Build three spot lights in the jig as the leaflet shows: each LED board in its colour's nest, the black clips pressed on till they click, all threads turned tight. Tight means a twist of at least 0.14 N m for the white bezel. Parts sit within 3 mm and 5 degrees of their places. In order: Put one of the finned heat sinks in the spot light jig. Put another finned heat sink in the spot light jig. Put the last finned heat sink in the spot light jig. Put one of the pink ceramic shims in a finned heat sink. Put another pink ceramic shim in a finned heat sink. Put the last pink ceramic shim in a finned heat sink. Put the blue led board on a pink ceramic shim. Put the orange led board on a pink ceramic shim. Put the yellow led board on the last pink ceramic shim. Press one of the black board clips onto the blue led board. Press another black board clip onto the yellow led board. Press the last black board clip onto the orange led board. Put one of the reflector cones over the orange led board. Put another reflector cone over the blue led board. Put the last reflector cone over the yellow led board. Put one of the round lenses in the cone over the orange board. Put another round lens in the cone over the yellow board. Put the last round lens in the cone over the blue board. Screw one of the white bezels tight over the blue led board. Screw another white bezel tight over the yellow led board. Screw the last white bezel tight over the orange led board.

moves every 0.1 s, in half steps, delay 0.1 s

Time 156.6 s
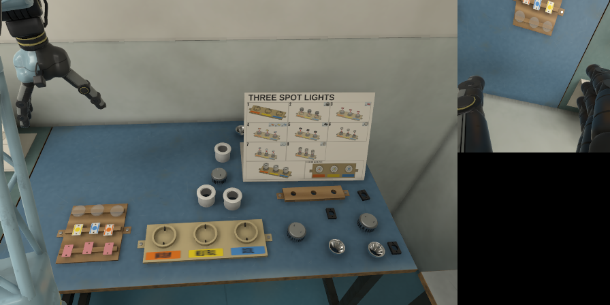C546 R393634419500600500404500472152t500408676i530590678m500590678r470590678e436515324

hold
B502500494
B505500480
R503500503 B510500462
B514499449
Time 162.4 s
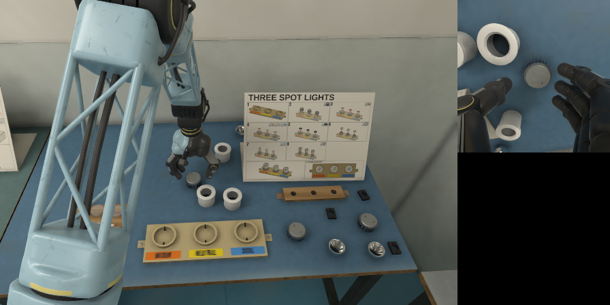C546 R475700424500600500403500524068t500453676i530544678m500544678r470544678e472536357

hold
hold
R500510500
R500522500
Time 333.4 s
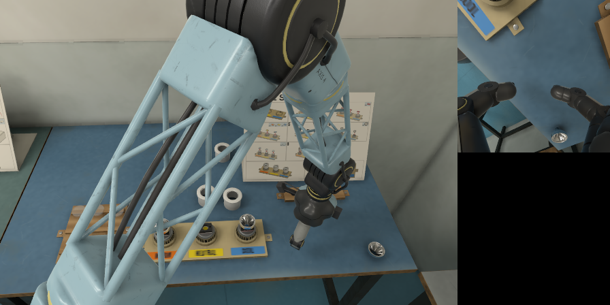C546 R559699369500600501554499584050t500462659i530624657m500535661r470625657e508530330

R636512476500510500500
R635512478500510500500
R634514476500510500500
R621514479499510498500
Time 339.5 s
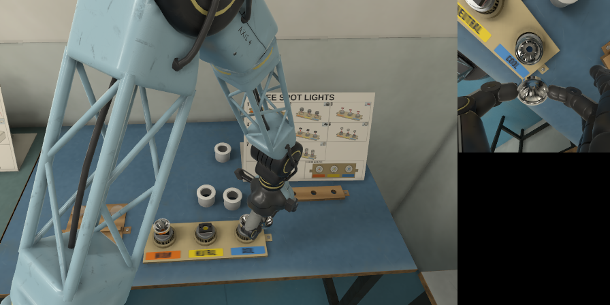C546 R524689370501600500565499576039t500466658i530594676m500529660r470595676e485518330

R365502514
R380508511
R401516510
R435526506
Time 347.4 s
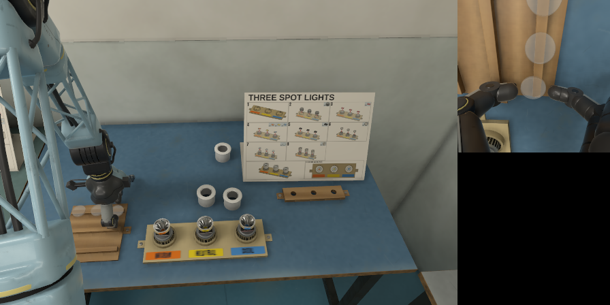C546 R417712392500600500493500600043t500465657i530625657m500531660r470620661e427533354

Rt500503501m500498500r500505496
Rt500506501m500495500
Rt500505500m500495500
Rt500505500m500495500
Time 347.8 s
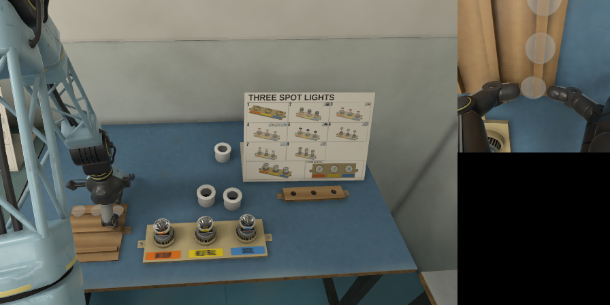C546 R417712392500600500493500600036t500469658i530625657m500528660r470624658e427533354

Rm500495500
Rt500499500m500499500
Rt500500499i500499501m500497499r500499501
Rt500501498i500495504m500495497r500495504
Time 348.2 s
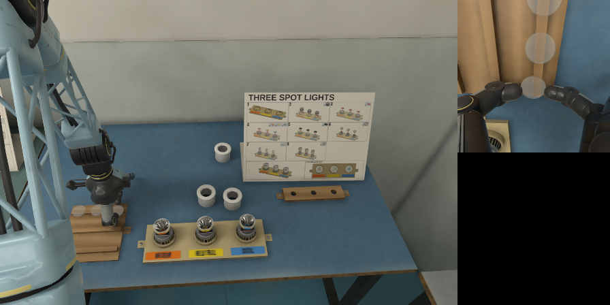C546 R417711392500600500493500600031t500471658i530625657m500526661r470625657e427533354

Ri500492507r500492506
Rt500503499i500492507m500495499r500493506
Rt500504499i500492506r500492506
Ri500494505r500492506
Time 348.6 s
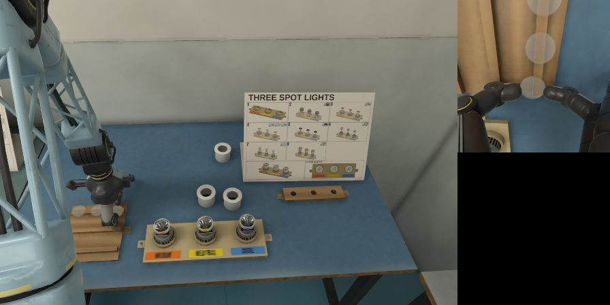C546 R417712392500600500493500600030t500470658i530617664m500524660r470618663e427533354

Ri500495504r500492506
R500500500i500494504r500492505
R500494500i500497502
R502484499
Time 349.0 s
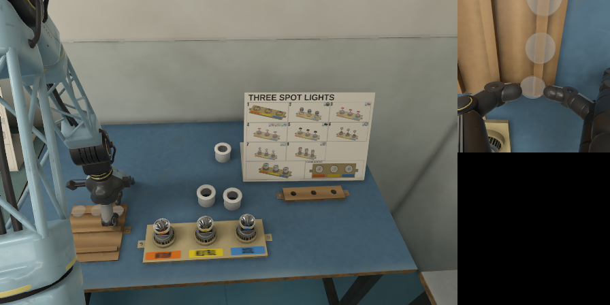C546 R417711392500600500493500600030t500471658i530609670m500524660r470608670e427533354

R516466492i500504497m500495498r500496502
R535452482
R566450465r500496502
R592454453
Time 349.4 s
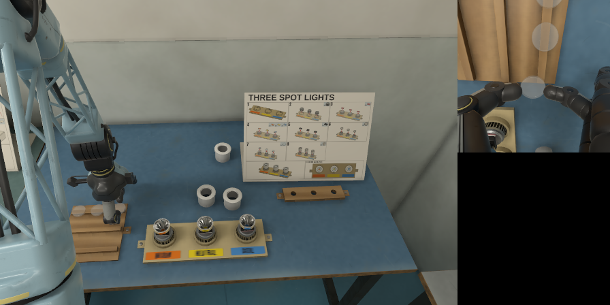C546 R422704390500600501493499600030t500471658i530606672m500525661r470603672e430528349

R607460444
R607462442498500500500
R598470448
R583476457
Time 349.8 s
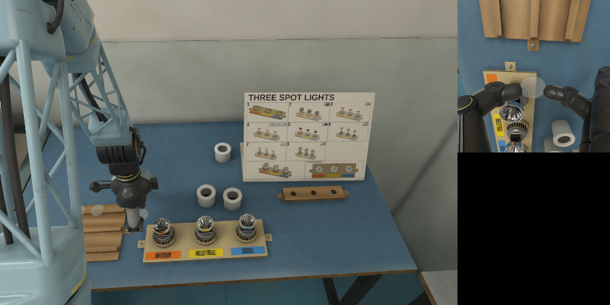C546 R443696378500600501493499600030t500471658i530606672m500525661r470601673e445519339

R564484468
R545492476
R526502488
R512508495
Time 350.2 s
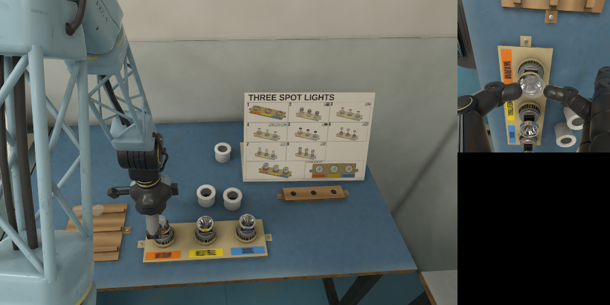C546 R455693372500600500493500600030t500471658i530606672m500525661r470601673e455515333

R502508499
R500506500
hold
R500500500
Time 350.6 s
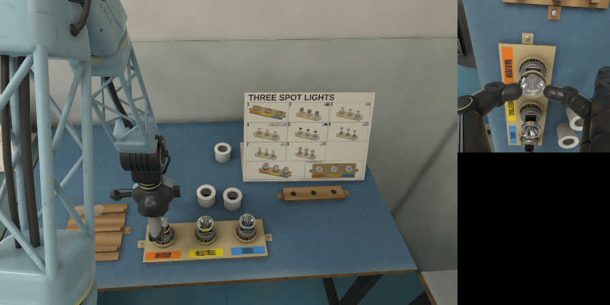C546 R456694372500600500493500600030t500471658i530606672m500525661r470601673e455515334

hold
hold
hold
R500504498
R501508496
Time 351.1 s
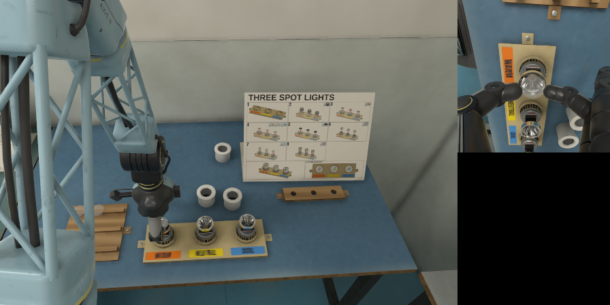C546 R456694372500600500493500600030t500471658i530606672m500525661r470601673e455515334

R502510499
R502508500
R500506500
R500506498
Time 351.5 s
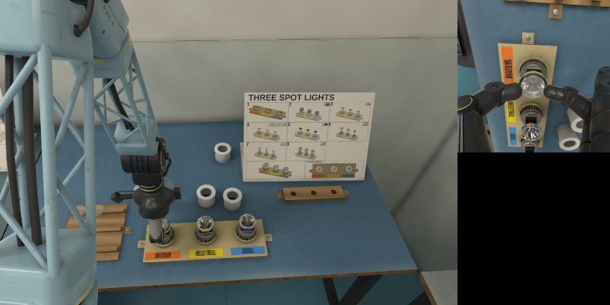C546 R457696371500600500493500600030t500471658i530606672m500525661r470601673e455516336

R500508498
R500510500
R500500500
hold
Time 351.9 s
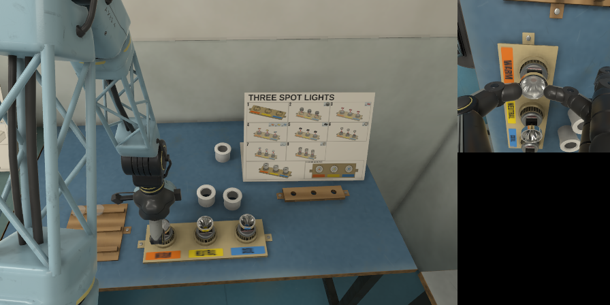C546 R457697371500600500493500600030t500471658i530606672m500525660r470601673e455517337

R500500500
hold
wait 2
Rt500502499m500496498r500499500
R500500500500502500500t500501500i500502499m500498500
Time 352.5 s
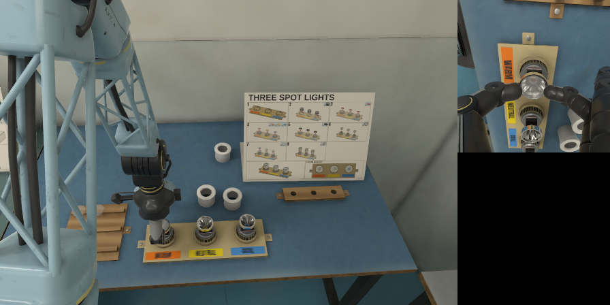C546 R457697371500600500493500600030t500471658i530606672m500525660r470601673e455517337

Rt500499500i500501500m500501500r500501500
Rr500501500
Rt500498500m500502500
Rm500502500
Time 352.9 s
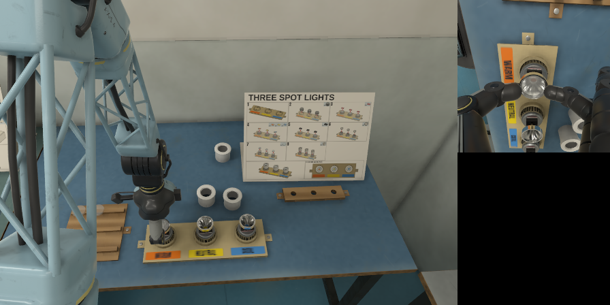C546 R457697371500600500494500600032t500470658i530605672m500526660r470601673e455517337

Rt500496500i500502499m500504500r500501499
Rt500496500m500506500
Rm500506500
Rt500499500m500502500
Ri500509494r500511493
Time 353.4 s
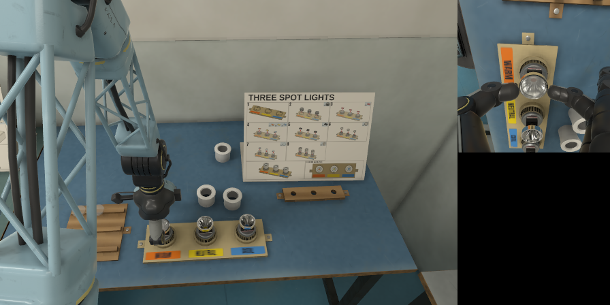C546 R457697371500600500494500600041t500466658i530607671m500531660r470602672e455517337

Ri500513490r500516490
R500498500i500513490r500517488
R500492500i500509493r500511492
R496488501500498500500i500506495r500508494
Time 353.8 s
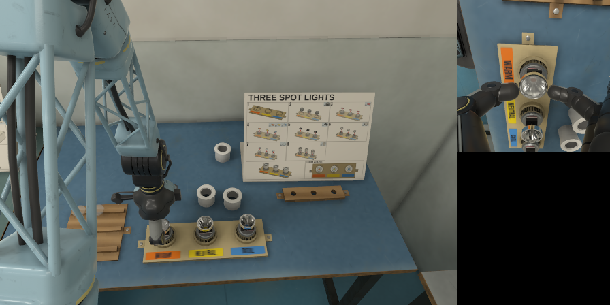C546 R457697371500600500494500600041t500466658i530620662m500531660r470618662e455517337

R475488510i500503497r500505496
R450494520i500503497
R418506533
R395516540i500504496
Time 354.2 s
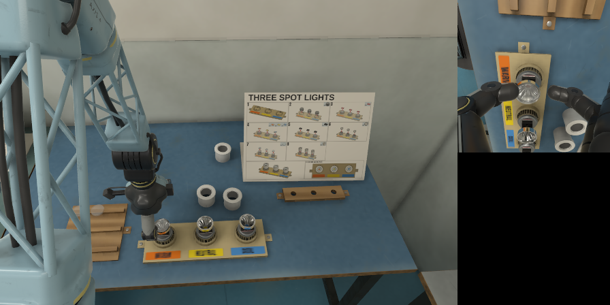C546 R450695374500600500493500600041t500466658i530622660m500531660r470624658e452516335

R384522545
R383524547
R384524545
R386524544
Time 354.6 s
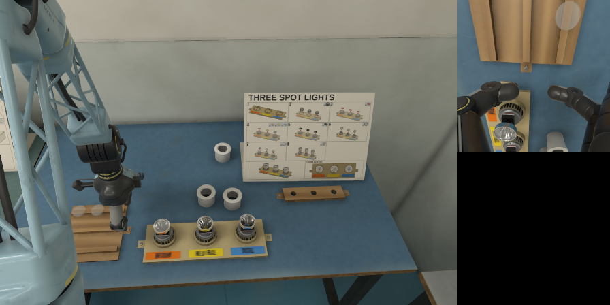C546 R426700383501600499493501600041t500466658i530622660m500531660r470624657e436521342

R397522540
R413522534
R438520524
R459518516
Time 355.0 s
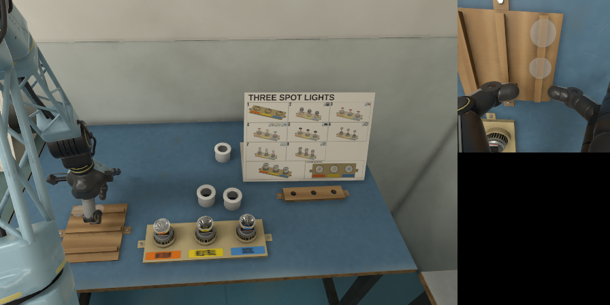C546 R406704391501600499493501600041t500466658i530622660m500531660r470624657e421528346

R482514508
R495512503
hold
hold
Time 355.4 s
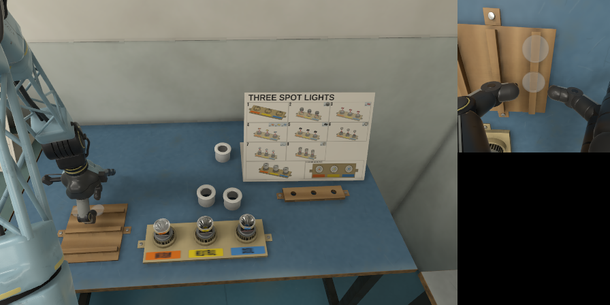C546 R402707392500600500493500600041t500466658i530622660m500531660r470624657e417532349

hold
R500504500
R500512500
R500516500
R502518500
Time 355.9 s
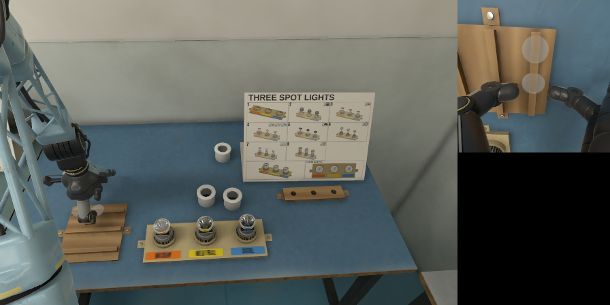C546 R402708393500600500493500600041t500466658i530622660m500531660r470624657e417532350

R502514499
R500510500
R500504500
R500502500
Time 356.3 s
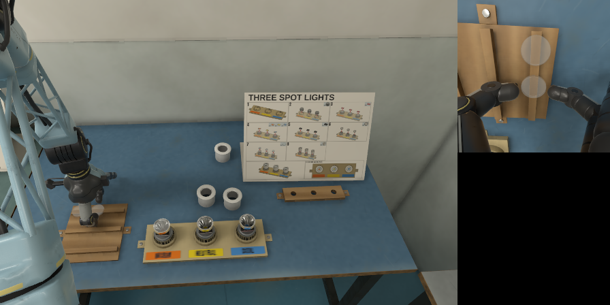C546 R403711392500600500493500600041t500466658i530622660m500531660r470624657e416534352

hold
hold
Rt500503500i500503497m500498500
Rt500506500m500495500
hold
